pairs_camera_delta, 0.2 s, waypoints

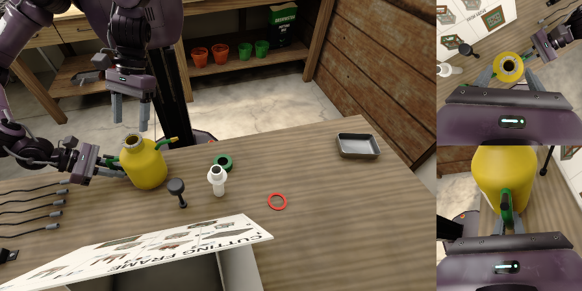R -291 76 681, 82 27 50, 15 75 -64, 16. L -219 -58 568, -16 91 38, -90 -29 32, 72. Base. Camera 1375, -6 -64 -76

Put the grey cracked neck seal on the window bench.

R: position x=+0 y=+0 z=+0 rotation rx=-0.1 ry=+0.0 rz=+0.0 grip=-16 | L: position x=-3 y=+19 z=+8 | base forward=+0 left=+0 turn_left=+0.0
